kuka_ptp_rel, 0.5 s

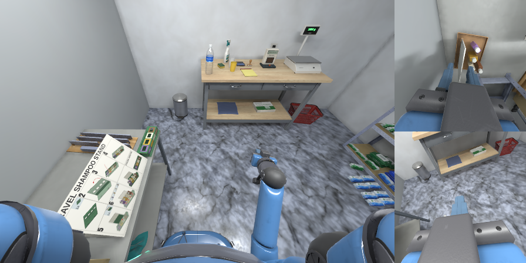R joints 12 -12 140 0 -71 0, 494 -304 1030, 83 -18 -53, -21 -98 0, 0. L joints 86 63 44 0 -107 -98, 133 867 1042, 1 0 -100, -21 -98 0, 34. Torso joints 676. Base. Camera 109 2 1601, 68 1 -74, 1 -100 0

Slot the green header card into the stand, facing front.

R: PTP_REL {A1 -0.06, A2 0.07, A3 -0.11, A4 -0.07, A5 0.00, A6 0.04}
L: PTP_REL {A1 6.01, A2 -0.70, A3 -1.27, A4 -0.04, A5 2.22, A6 -4.01}
